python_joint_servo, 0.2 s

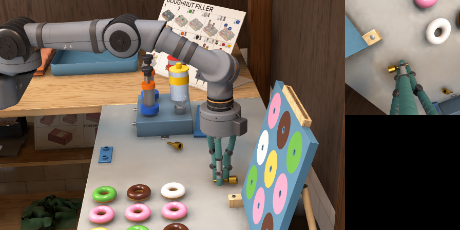R joints 36 -21 79 38 -21 76 38, 679 -228 13, -1 0 -100, -96 -26 0, 14. Torso joints 801. Camera 553 -1496 764, 1 91 -41, 100 -3 -4
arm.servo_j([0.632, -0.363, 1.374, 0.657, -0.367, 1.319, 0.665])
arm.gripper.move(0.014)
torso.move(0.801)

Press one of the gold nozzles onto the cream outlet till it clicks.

arm.gripper.move(0.000)
